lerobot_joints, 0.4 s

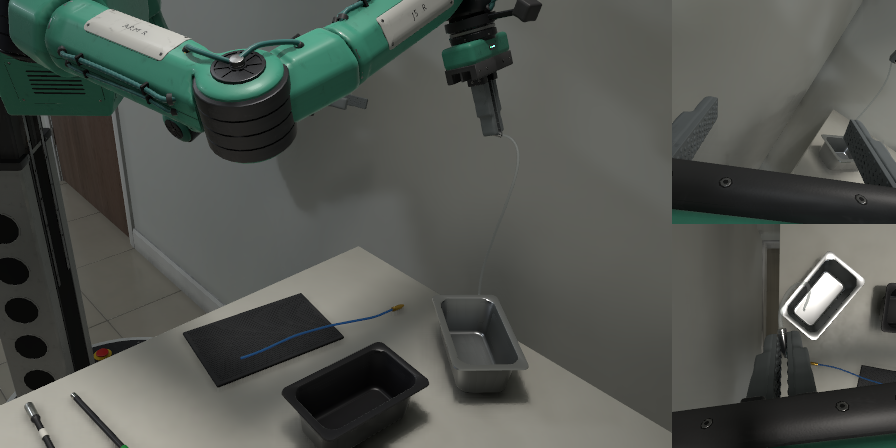R joints 81 43 -65 88 59 -104 -102, 710 -345 351, 28 -26 -92, -67 -74 0, 7. L joints 13 18 -44 127 -16 -45 -128, 547 -2 268, 88 -46 -7, -43 -86 28, 110. Torso joints 717. Camera 414 -1172 659, 8 87 -49, 100 -8 3
{"right_j1.pos": 80.6, "right_j2.pos": 43.3, "right_j3.pos": -65.3, "right_j4.pos": 87.9, "right_j5.pos": 58.9, "right_j6.pos": -104.4, "right_j7.pos": -102.4, "right_grip.pos": 6, "left_j1.pos": 13.4, "left_j2.pos": 18.1, "left_j3.pos": -43.6, "left_j4.pos": 127.0, "left_j5.pos": -16.5, "left_j6.pos": -44.8, "left_j7.pos": -128.2, "left_grip.pos": 100, "t1.pos": 717.0}

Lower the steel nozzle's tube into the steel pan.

{"right_j1.pos": 81.3, "right_j2.pos": 42.2, "right_j3.pos": -65.7, "right_j4.pos": 82.6, "right_j5.pos": 57.3, "right_j6.pos": -102.6, "right_j7.pos": -104.9, "right_grip.pos": 0, "left_j1.pos": 13.4, "left_j2.pos": 18.2, "left_j3.pos": -43.6, "left_j4.pos": 127.1, "left_j5.pos": -16.5, "left_j6.pos": -44.8, "left_j7.pos": -128.2, "left_grip.pos": 100, "t1.pos": 717.0}
